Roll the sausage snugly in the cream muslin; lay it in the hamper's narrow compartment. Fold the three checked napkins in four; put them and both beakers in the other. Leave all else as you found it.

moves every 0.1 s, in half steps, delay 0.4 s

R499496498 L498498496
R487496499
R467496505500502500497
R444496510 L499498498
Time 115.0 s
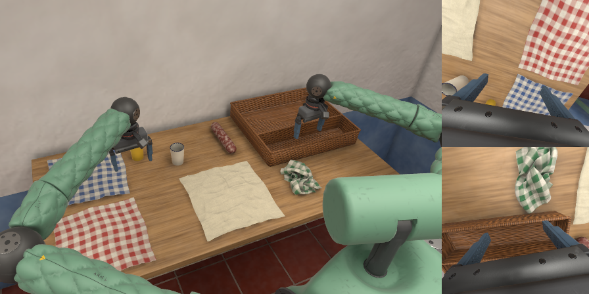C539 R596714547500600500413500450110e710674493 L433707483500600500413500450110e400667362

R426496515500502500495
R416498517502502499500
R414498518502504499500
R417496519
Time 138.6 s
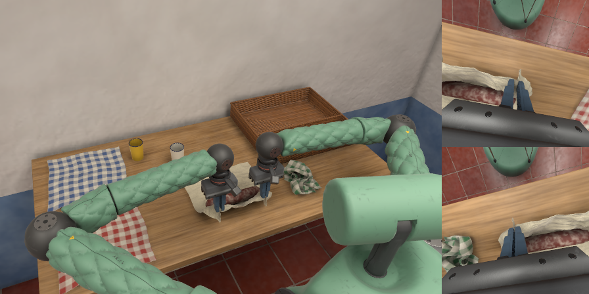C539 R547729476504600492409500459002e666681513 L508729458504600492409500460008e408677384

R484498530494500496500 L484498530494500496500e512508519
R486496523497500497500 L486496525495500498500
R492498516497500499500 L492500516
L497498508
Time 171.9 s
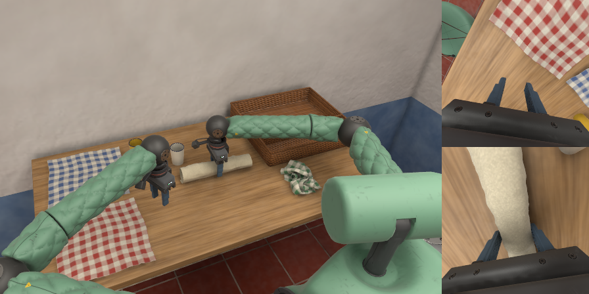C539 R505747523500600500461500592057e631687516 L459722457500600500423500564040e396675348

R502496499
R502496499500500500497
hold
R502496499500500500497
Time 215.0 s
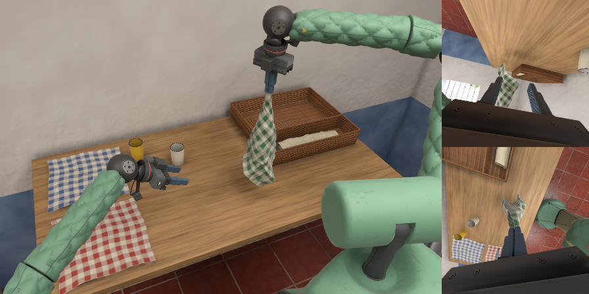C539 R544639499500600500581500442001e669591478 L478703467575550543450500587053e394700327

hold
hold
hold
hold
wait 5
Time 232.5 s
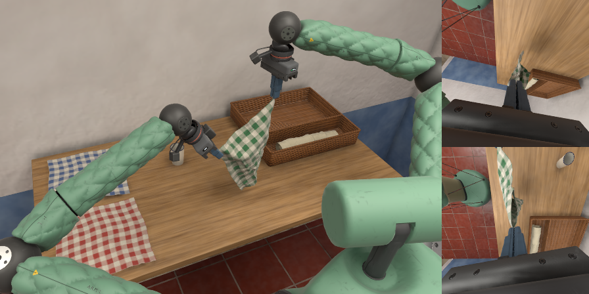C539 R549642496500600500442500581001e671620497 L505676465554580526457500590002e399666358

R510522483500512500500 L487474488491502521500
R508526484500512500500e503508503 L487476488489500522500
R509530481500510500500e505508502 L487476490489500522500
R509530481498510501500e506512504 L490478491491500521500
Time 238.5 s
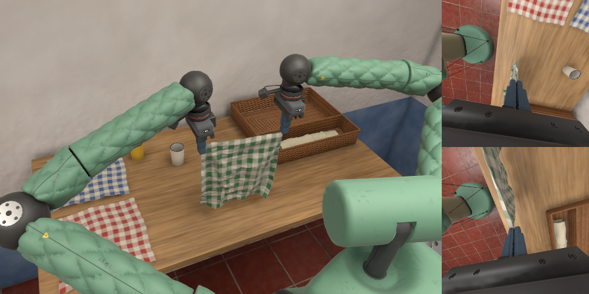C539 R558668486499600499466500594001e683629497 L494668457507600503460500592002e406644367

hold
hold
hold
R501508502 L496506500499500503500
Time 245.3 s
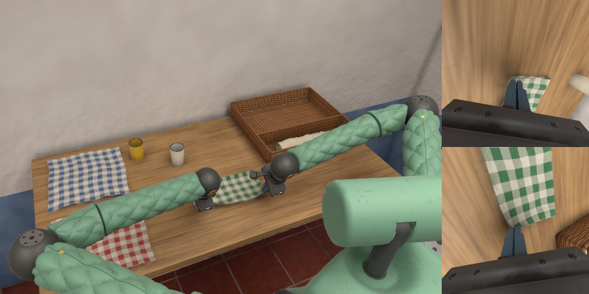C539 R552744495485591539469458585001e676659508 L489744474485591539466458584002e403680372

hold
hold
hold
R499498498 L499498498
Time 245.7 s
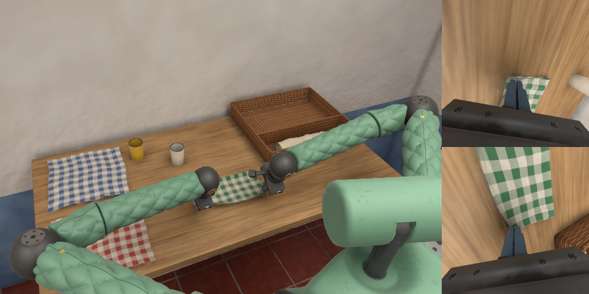C539 R551744497485591539469458585001e676659508 L488745477485591539466458584002e403679372

hold
R497498499 L498498496
L498498496
L499498498
hold
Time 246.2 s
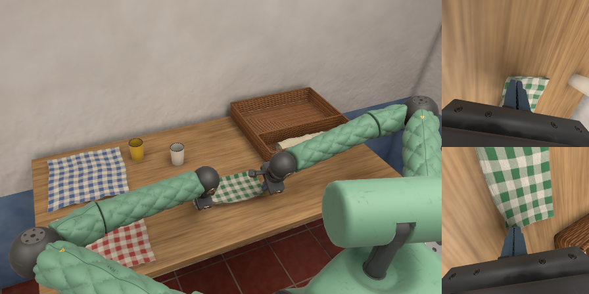C539 R551744497485591539469458585001e676659508 L489745476485591539466458584002e403679372

hold
R501498497501500502519 L499498498500500500518
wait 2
L501496497
hold
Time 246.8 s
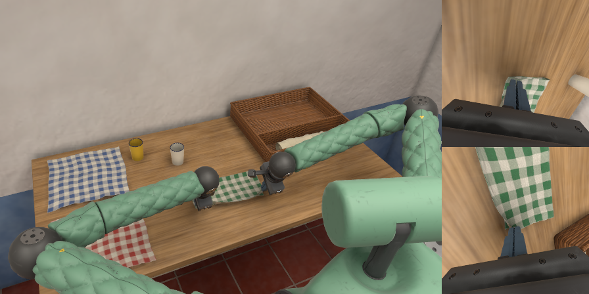C539 R551744497485591539469458585001e676659508 L488745476485591539466458584002e403679372

hold
hold
hold
R504488490 L504490490
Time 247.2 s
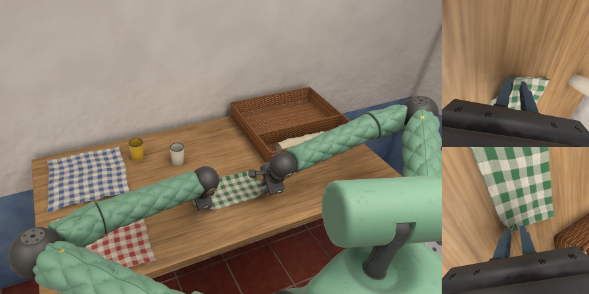C539 R551744497484591539469458585020e676660508 L488745476485591539466458584020e403679372

R507480480500500500504e496488502 L508482482500500500504
R510474472 L509474475
R509470470499500498506 L510470472500498500506
R505472476496494495500 L508472473497496497500
R498472486493486492500 L501472480491494495500
R494474490487482490500 L495472478486492493500
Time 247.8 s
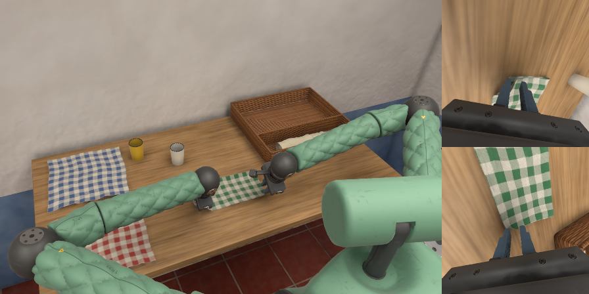C539 R552742494484591539469458585021e677657508 L489742474485591539466458584023e403677371

R491472493485478489505 L493474477483492490503
R487472495484476487500 L490474476481490491500
R486474493484476487500 L486476477481490491500
R484476493482476488500e476484504 L484476476483490490500
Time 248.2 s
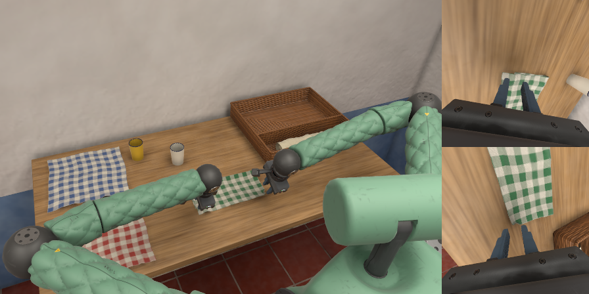C539 R553736490485593534462463585026e677654507 L490737469486593534463463585026e402674370

R484476493482476488505 L483478475483488490503
R482478494484476487500 L481478475483488490500
R482482494484476487500 L480480478481490491500e495492489
R482488494484476487500 L482482477481490491500
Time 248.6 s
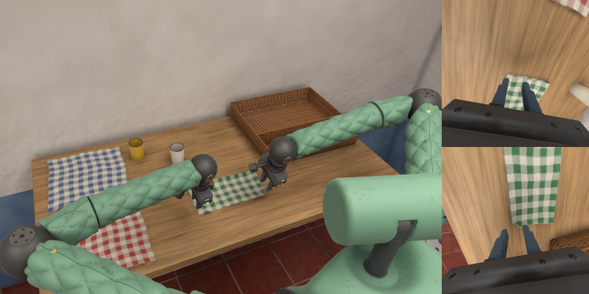C539 R550731489489597520445477580031e675650507 L488732465491597521454477586029e401672367

R483492496485476489504 L483484479484488492500
R481496497491472493500 L482488483489484494500
R480496499497468497500 L481488486495480498503
R478496500499466498500 L479488487500476500500
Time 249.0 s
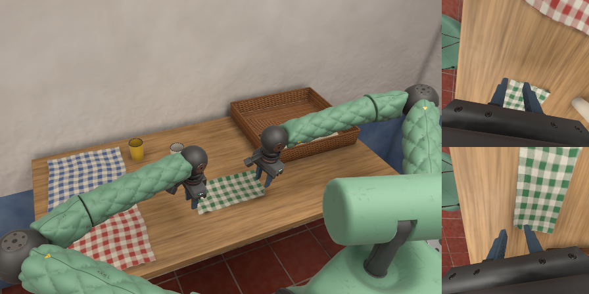C539 R546727489496600506430493571036e669648508 L484728460497600507446492584032e400670363

R477496501500466500503 L482488488500474500504
R475498502500464500500e466504507 L480490489500474500500
R475500502500466500500e464502506 L481490491500474500500
R472500501501466502500 L479490491500474500500
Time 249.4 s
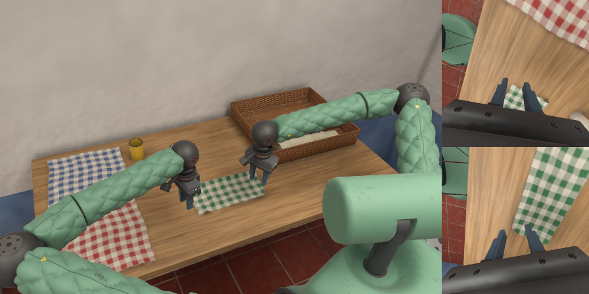C539 R542727489500600500416500554040e663648510 L479726457500600500436500577032e399669359

R471498503501466502500 L479490491500474500500e496494484
R471500503500466500500 L479490491500474500500
R469500504500466500504 L479490491500474500503
R467502505500464500500 L480492493500474500500
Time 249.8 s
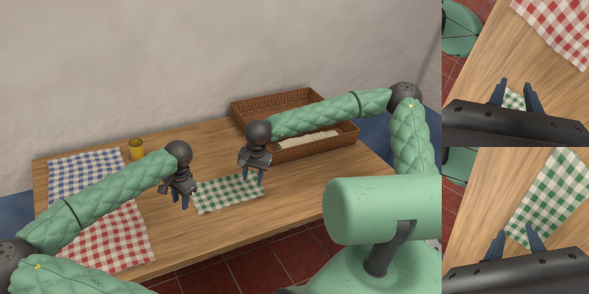C539 R536727489501600500405501530043e658648511 L475724455500600500422500562036e397669355

R467504505500464500505 L478492494500474500500
R467506505500466500500e459508506 L476494495500474500500
R466504506501466502500 L478494494501474502500
R467504505501468502500 L481494495501478502500
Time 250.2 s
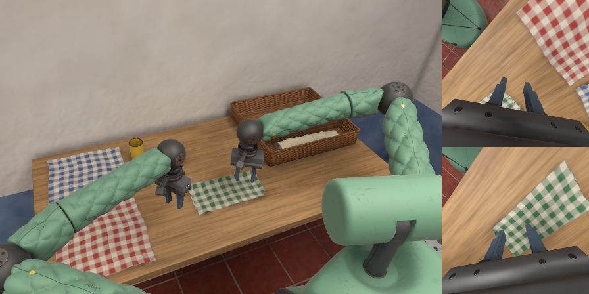C539 R529728491500600500400500505047e651650513 L470723453500600500411500546038e396668350

R474506504500472500500 L483494496500480500500
R478504505500478500500 L487496499500484500500
R484502504501484502500 L491498499500488500500
hold
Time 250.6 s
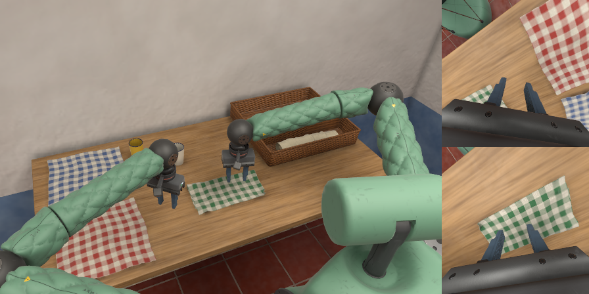C539 R522729492500600500402500479048e644651513 L465722452500600500404500528039e396668346

hold
R502496499500500500500 L502496499
hold
R501498497
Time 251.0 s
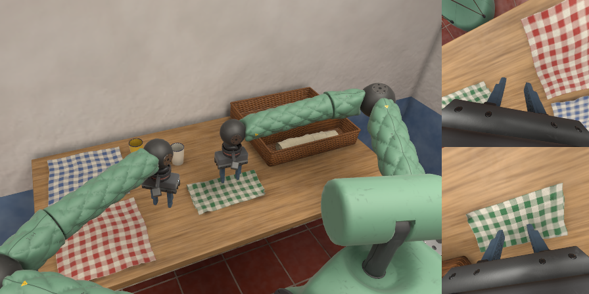C539 R517731493500600500407500464048e640652514 L462722452501600500402500518039e395668345

hold
R506498500 L504496500
L506496500
hold
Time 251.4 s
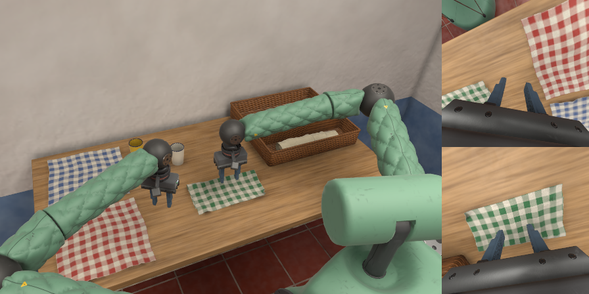C539 R517731493500600500407500464048e640652514 L461722452500600500402500518039e395668345

hold
L502496499
hold
R503502501
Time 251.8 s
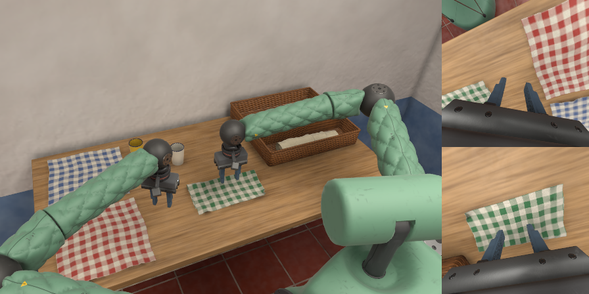C539 R517731493500600500407500464048e640652514 L462722452500600500402500518039e395668345

R500510504
R499520507500500500503
R496528510500498500500
R496532510e484518504
R497534508
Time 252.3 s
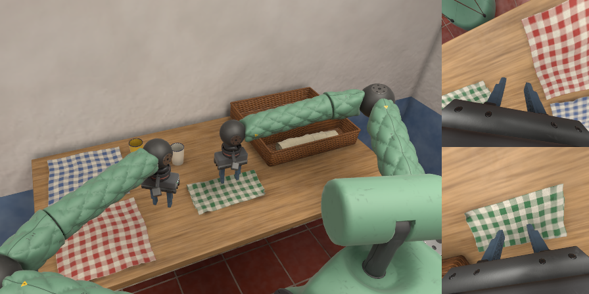C539 R517732493500600500407500464048e640653514 L462722452500600500402500518039e395668345

R500534504
R503536501
R503534501
R502530499
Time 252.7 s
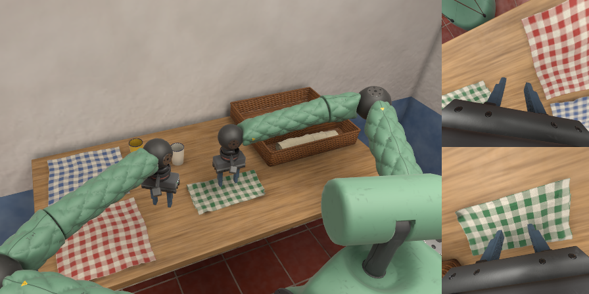C539 R516739496500600500407500463051e638656515 L462722452500600500402500518039e395668345

R502524499
R502518499
R502512499
R502504499500498500497
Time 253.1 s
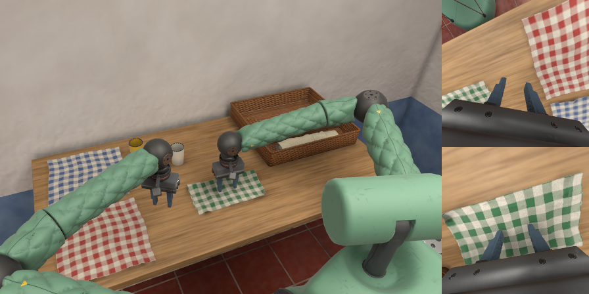C539 R516747496500600500407500463051e637660515 L462722452500600500402500518039e395668345

hold
R504504498500500500500
hold
hold
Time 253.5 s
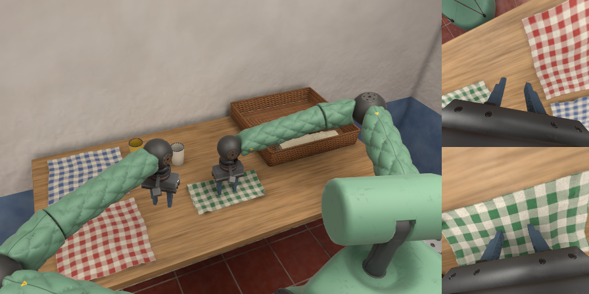C539 R516749496500600500407500463048e636662516 L462722452500600500402500518039e395668345

hold
R504504498500500500495
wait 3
R504502498500500500492
hold
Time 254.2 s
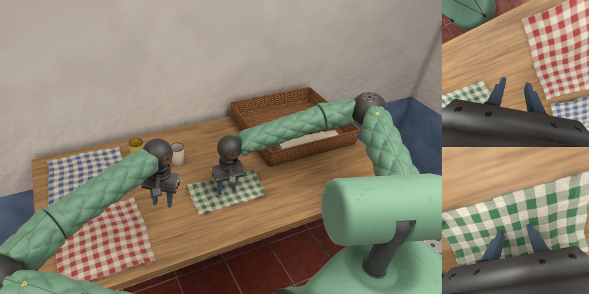C539 R516749496500600500407500463043e637662516 L462722452500600500402500518039e395668345

hold
hold
R502502499500500500493
hold
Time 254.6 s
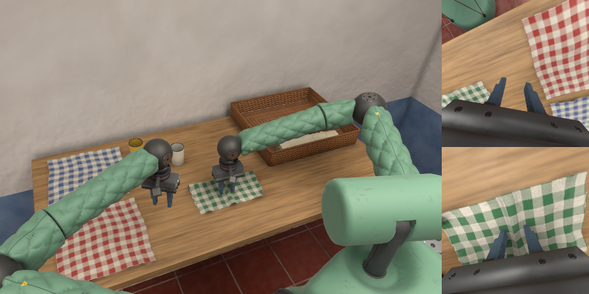C539 R516749496500600500407500463035e637662516 L462722452500600500402500518039e395668345

hold
hold
R504502500500500500493
hold
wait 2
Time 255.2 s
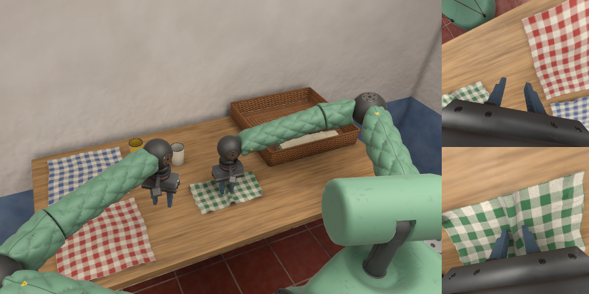C539 R516749496500600500407500463029e636662516 L462722452500600500402500518039e395668345

R504502498500500500492
hold
hold
hold
R504504498500500500494
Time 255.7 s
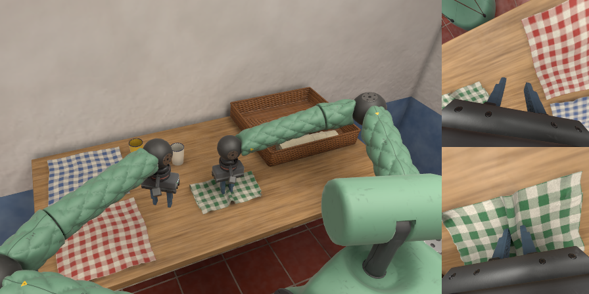C539 R516749496500600500407500463015e637662516 L462722452500600500402500518039e395668345

hold
hold
hold
R504502498499500498495
hold
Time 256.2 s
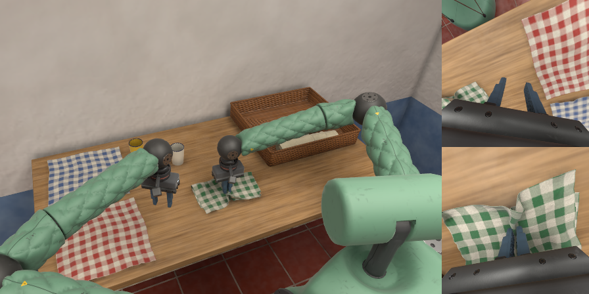C539 R516749496499600501407500463007e637662516 L462722452500600500402500518039e395668345

hold
hold
hold
hold
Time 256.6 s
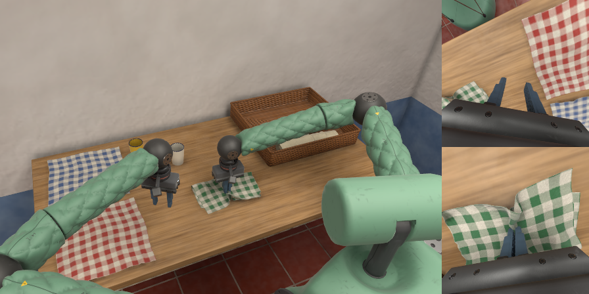C539 R516749496500600500407500463003e636662516 L462722452500600500402500518039e395668345

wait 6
R504492498
R504478498
R502462499e495484498
R502450499 L504496498
R502446499
R504446498
R502448499
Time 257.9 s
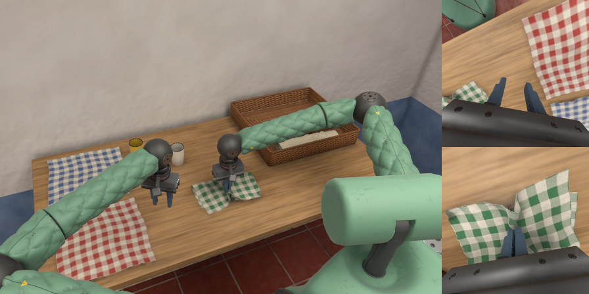C539 R516746496500600500407500463003e637660515 L462722452500600500402500518039e395668345

R502448499
R502454499
R502456499e497482497
R502466499
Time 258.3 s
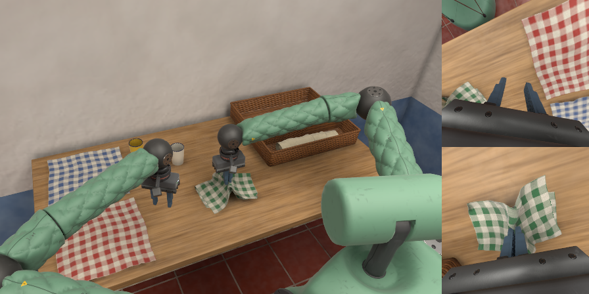C539 R516734496500600500407500463003e638654514 L462722452500600500402500518039e395668345

R504476498
R504486498
hold
hold
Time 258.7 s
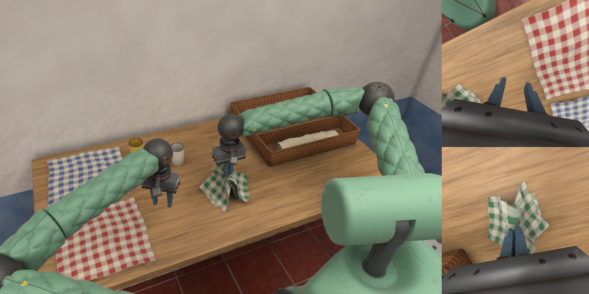C539 R516726496500600500407500463003e639650514 L462722452500600500402500518039e395668345

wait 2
R502486499
R502474499
R502460499
R504452498
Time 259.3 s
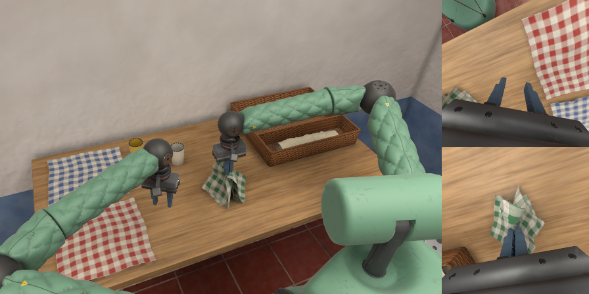C539 R516724496500600500407500463003e639649513 L462722452500600500402500518039e395668345

R504450498
R502450499e498482496
R502452499e496480495
R502456499
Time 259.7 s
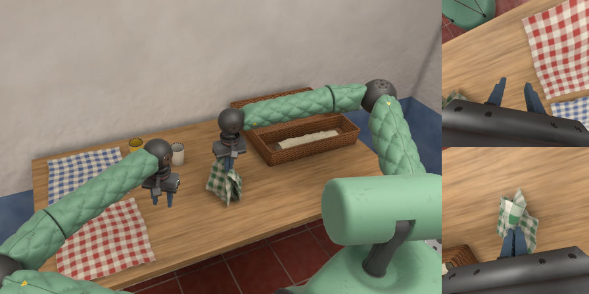C539 R516718496500600500407500463003e640646513 L462722452500600500402500518039e395668345

R502466499
R504476498
R504486498
hold
